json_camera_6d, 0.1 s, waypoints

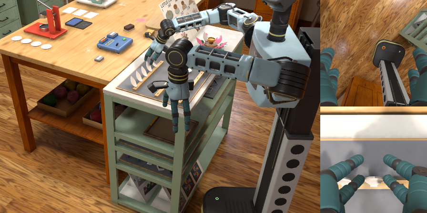R -50 -257 2042, -40 62 68, 43 -53 73, 28, tips 19 -22 131, 19 22 131, -19 23 132, -19 -23 132. L 49 26 1205, -3 81 59, -23 -58 78, 112, tips 19 66 131, 19 -66 131, -19 -66 131, -19 66 131. Base. Camera 1918, 3 -81 -59
{"right": {"position": [-0.050, -0.257, 2.042], "rotation": [-0.810, -0.584, 0.053, 0.429, -0.529, 0.732], "gripper": 0.028, "thumb": [0.019, -0.022, 0.131], "index": [0.019, 0.022, 0.131], "middle": [-0.019, 0.023, 0.132], "ring": [-0.019, -0.023, 0.132]}, "left": {"position": [0.049, 0.026, 1.205], "rotation": [-0.972, 0.116, -0.204, -0.233, -0.581, 0.780], "gripper": 0.112, "thumb": [0.019, 0.066, 0.131], "index": [0.019, -0.066, 0.131], "middle": [-0.019, -0.066, 0.131], "ring": [-0.019, 0.066, 0.131]}, "base": [0.000, 0.000, 0.000]}

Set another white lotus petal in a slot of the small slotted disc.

{"right": {"position": [-0.050, -0.261, 2.039], "rotation": [-0.805, -0.591, 0.060, 0.437, -0.520, 0.734], "gripper": 0.028, "thumb": [0.019, -0.022, 0.131], "index": [0.019, 0.022, 0.132], "middle": [-0.019, 0.021, 0.131], "ring": [-0.019, -0.022, 0.132]}, "left": {"position": [0.050, 0.025, 1.205], "rotation": [-0.973, 0.114, -0.199, -0.228, -0.580, 0.782], "gripper": 0.112, "thumb": [0.019, 0.066, 0.131], "index": [0.019, -0.066, 0.131], "middle": [-0.019, -0.066, 0.131], "ring": [-0.019, 0.066, 0.131]}, "base": [0.000, 0.000, 0.000]}
